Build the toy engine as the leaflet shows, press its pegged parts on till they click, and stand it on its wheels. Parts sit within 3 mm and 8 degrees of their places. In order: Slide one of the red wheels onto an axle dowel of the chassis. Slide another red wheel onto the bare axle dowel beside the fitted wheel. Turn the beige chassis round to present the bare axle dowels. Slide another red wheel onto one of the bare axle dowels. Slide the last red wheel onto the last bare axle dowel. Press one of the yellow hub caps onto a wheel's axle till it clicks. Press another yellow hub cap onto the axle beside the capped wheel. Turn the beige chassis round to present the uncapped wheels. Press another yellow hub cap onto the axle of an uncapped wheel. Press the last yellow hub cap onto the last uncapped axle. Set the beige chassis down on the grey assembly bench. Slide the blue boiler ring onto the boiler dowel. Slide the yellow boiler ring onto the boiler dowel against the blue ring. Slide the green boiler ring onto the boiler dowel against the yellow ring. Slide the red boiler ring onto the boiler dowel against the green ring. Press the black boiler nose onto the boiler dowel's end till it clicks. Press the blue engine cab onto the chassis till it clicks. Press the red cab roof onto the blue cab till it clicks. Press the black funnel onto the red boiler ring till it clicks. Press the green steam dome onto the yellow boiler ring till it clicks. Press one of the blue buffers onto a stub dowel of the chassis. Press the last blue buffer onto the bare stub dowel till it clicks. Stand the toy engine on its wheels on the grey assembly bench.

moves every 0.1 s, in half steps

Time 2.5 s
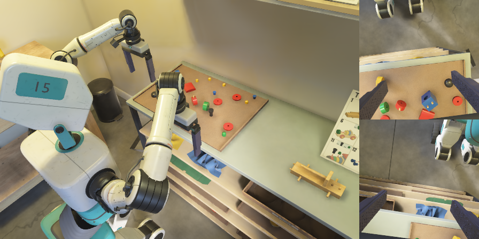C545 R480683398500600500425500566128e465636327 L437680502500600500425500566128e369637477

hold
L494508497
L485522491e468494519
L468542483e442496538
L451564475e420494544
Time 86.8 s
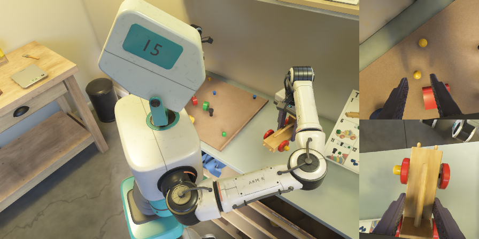C545 R577702415500600501444500583052e560651343 L497737569496600493534495406044e444661525

hold
hold
L500500500502508498500
L500502502504516498500
L500502502506526495500
L502502502507534493500
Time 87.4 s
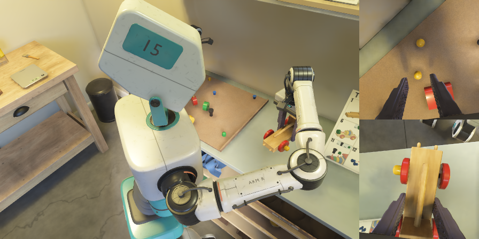C545 R577702415500600501444500583052e560651343 L498738569497600496522497403044e442661524

L502500504507528493500
L500500502504518496500
L500500500502510498500
hold
hold
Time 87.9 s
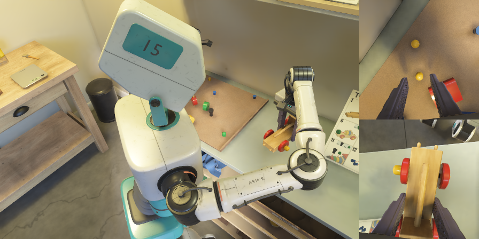C545 R577702415500600501444500583052e560651343 L498738570500600500506500400044e438662524

hold
L500512500
L500524500
L498534500
L500538500498500500500
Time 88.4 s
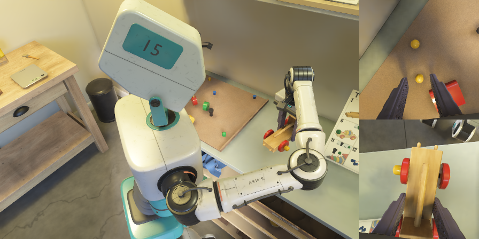C545 R577702415500600501444500583052e560651343 L498742570500600500506500400044e439663524

L500528500
R500498500 L500514500
L500506500
L500502500
hold
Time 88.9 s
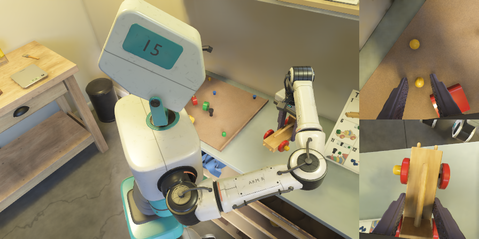C545 R577702415500600501444500583052e560651343 L498747570500600499506499400044e440664524

L500500500500500500460
L500500500500500500460
L500500500500500500460
hold
L500500500500500500468
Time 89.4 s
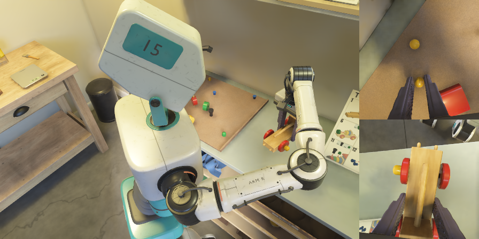C545 R577702415500600501444500583052e560651343 L498747570500600499506499400017e440664524

hold
hold
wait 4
L500490500
L501480494
L507470473494496499500
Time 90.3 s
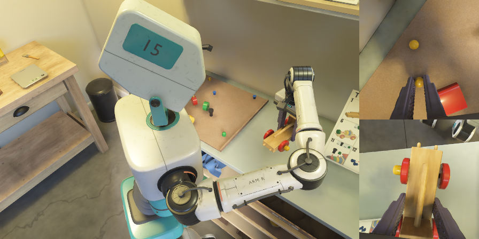C545 R577702415500600501444500583052e560651343 L498744568500600499507499400017e440663524

L517466448484494498500
L528466419473490495500
L536470394467488495500
L538472382465486493500
L542470379463486494500e496496498
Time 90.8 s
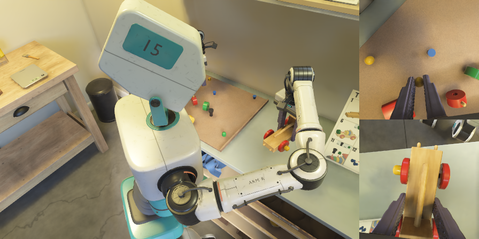C545 R577702415500600501444500583052e560651343 L507735542507596473517472405017e437663524

L542470379461486494500e500496498
L544470379461486492500e498500498
L544470379461486492500e494502499
L544466379461486492500
L544468381463486492500
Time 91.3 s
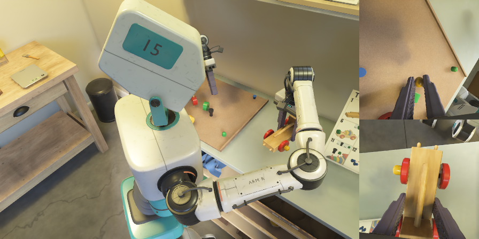C545 R577702415500600501444500583052e560651343 L520726509519580443525440424017e437663524

L544468381463484494500
L544466381461484494500
L544466383461486492500
L545466385463486492500
L545464385463484492500
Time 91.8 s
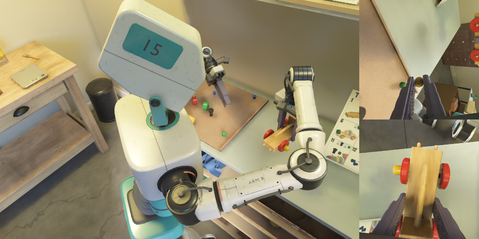C545 R577702415500600501444500583052e560651343 L532717476532555423529417453017e437664524

L545464385463484492500e512502503
L545464385463484492500e522502504
L545464387463484492500e532506503
L545466389463484492500
L545466389463484494500
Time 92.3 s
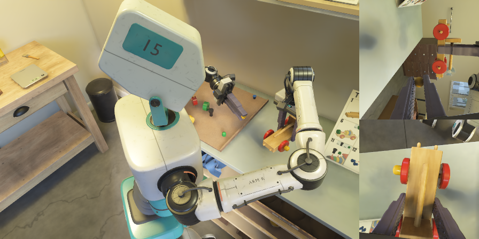C545 R577702415500600501444500583052e560651343 L545706445546523414526404489017e445666525

L543466391465484493500
L544472399469486493500
L541478411475488494500
L532488436484492498500
L520496464
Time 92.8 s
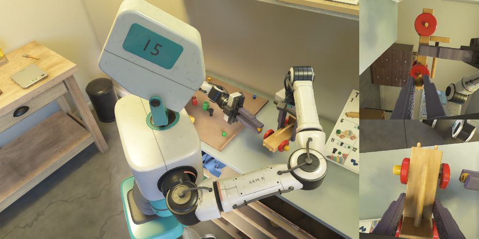C545 R577702415501600501444500583052e560651343 L555700421555501416522403514017e459679522

L510500483
L504502496500498500500
hold
hold
hold
L502500498500498500500
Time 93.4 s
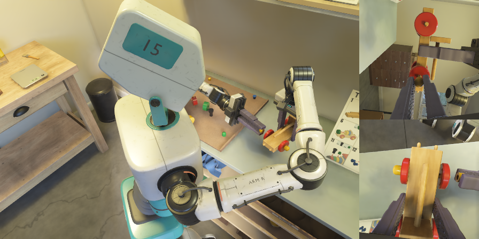C545 R577702415500600501444500583052e560651343 L556700420555501417522403514017e461681521

L504500496500496498500
L505500493500494498500
L505498491
L505498491500496500500
L505500493
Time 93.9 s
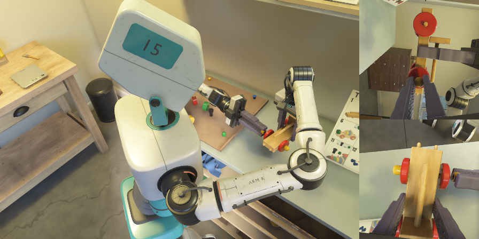C545 R577702415500600501444500583052e560651343 L557700418559500419521403515017e461684520

L505500493
L507500491
L505500491
L503500494
hold
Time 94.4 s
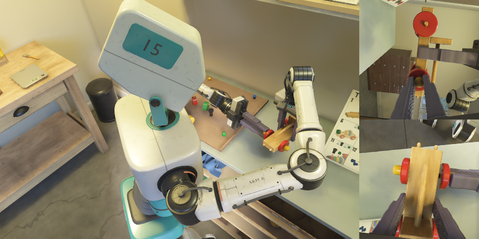C545 R577702415500600500444500583052e560651343 L559700417559500419520403515017e463686520

hold
L500500500
hold
L500500498
L503500494
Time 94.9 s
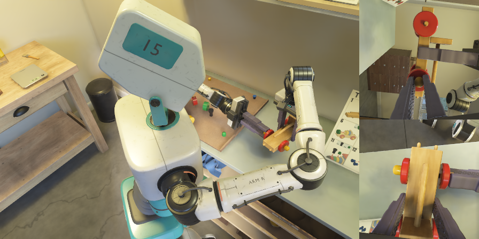C545 R577702415500600501444500583052e560651343 L559700416559500419521403515017e464686519

L509500487
L512500483
L514498478
L516498476
L514498477
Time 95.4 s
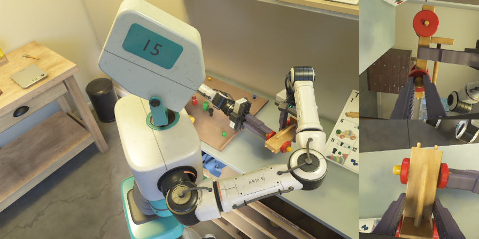C545 R578702414502600499443502582052e560650343 L561700413559500419521403515018e467688518

L507498487
L500498496
L493498507
L487498515500502500510
L491498511500502500509
